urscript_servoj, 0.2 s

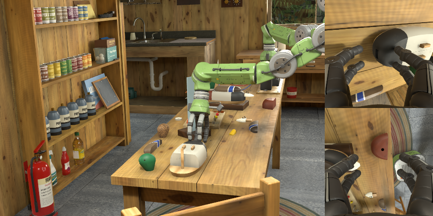R joints 60 -2 82 19 138 122 -87, 320 -607 965, 0 0 -100, -97 26 0, 79, tips 19 -48 147, 18 48 147, -18 47 147, -18 -48 147. L joints -12 39 7 44 125 107 56, 644 170 867, 8 35 -93, 19 92 35, 60, tips 19 37 147, 18 -39 147, -18 -39 147, -18 38 147. Torso joints 784. Base. Camera 508 1769 1375, 16 -96 -23, -99 -16 -4
servoj([1.0448, -0.0413, 1.4325, 0.3300, 2.4095, 2.1293, -1.5145]) # right
rq_move(95) # right
set_thumb([0.019, -0.048, 0.147]) # right
set_index([0.018, 0.048, 0.147]) # right
set_middle([-0.018, 0.047, 0.147]) # right
set_ring([-0.018, -0.048, 0.147]) # right
servoj([-0.2057, 0.6721, 0.1182, 0.7595, 2.1828, 1.8724, 0.9842]) # left
rq_move(134) # left
set_thumb([0.019, 0.037, 0.147]) # left
set_index([0.018, -0.039, 0.147]) # left
set_middle([-0.018, -0.039, 0.147]) # left
set_ring([-0.018, 0.038, 0.147]) # left
set_torso([0.784])
set_base([0.000, 0.000, 0.0000])

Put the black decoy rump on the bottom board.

servoj([1.0440, -0.0492, 1.3656, 0.3600, 2.4496, 2.0610, -1.4745]) # right
rq_move(94) # right
set_middle([-0.018, 0.048, 0.147]) # right
servoj([-0.2490, 0.5352, 0.2447, 0.8954, 2.1341, 2.0198, 0.8088]) # left
rq_move(151) # left
set_thumb([0.019, 0.028, 0.145]) # left
set_index([0.018, -0.026, 0.144]) # left
set_middle([-0.018, -0.026, 0.144]) # left
set_ring([-0.018, 0.026, 0.144]) # left
